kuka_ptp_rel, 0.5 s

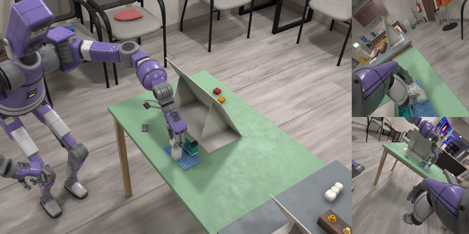R joints 115 69 -76 94 115 -70 -54, 517 -277 832, 0 0 -100, 27 96 0, 36, tips 15 21 124, 24 73 126, 6 72 125, -10 40 66. L joints 130 37 -100 58 89 -48 13, 739 244 820, -1 0 -100, -98 20 0, 25, tips 14 -25 124, 23 -64 125, 6 -66 125, -10 -43 56. Torso joints 262. Base. Camera 1504 -573 1913, -52 56 -65, 74 68 -1

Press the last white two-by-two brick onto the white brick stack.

R: PTP_REL {A1 -0.02, A2 -0.04, A3 0.00, A4 -0.09, A5 0.02, A6 -0.02, A7 -0.05}
R: GRIP(36.1)
L: PTP_REL {A1 -1.08, A2 -1.32, A3 0.16, A4 -2.40, A5 -0.19, A6 0.60, A7 0.03}
L: GRIP(10.4)
